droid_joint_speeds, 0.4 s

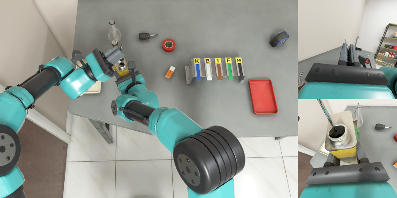R joints -28 49 101 12 -30 153, 719 91 160, 80 46 -38, 50 -87 -1, 42. L joints 4 42 88 110 74 36, 719 93 312, 47 -80 37, -86 -51 0, 6. Camera 285 -18 1027, 36 1 -93, 2 -100 0

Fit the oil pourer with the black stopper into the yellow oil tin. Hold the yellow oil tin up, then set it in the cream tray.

[0.00, 0.00, 0.00, 0.00, 0.00, 0.00, 0.66, 0.04, 0.08, 0.02, 0.00, 0.06, -0.09, 1.00]
